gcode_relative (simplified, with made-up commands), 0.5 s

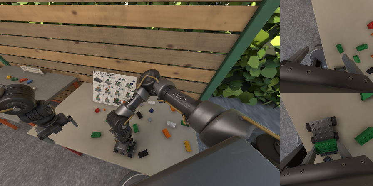R 338 -14 52, 0 0 -100, 82 -57 0, 63. L 472 295 190, 0 0 -100, 52 -85 0, 110. Base. Camera 127 -27 711, 68 -24 -70, -33 -94 0

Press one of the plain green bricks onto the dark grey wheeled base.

T1 G91 G1 X0.2 Y0.3 Z9.6 A0.0 B0.0 C0.0 S52.0
